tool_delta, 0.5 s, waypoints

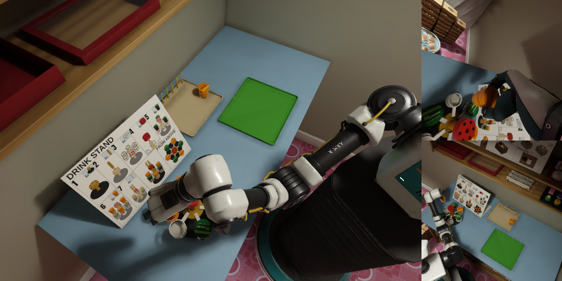R -109 640 188, -12 96 24, -89 0 -46, 45, tips 15 14 124, 24 74 126, 6 74 125, -10 43 56, -22 41 51. Base. Camera 1745, 0 84 54, 100 0 0

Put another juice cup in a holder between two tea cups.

R512499545500500500485t499515498i499493499m500493498r500500500l500500500 B500499500
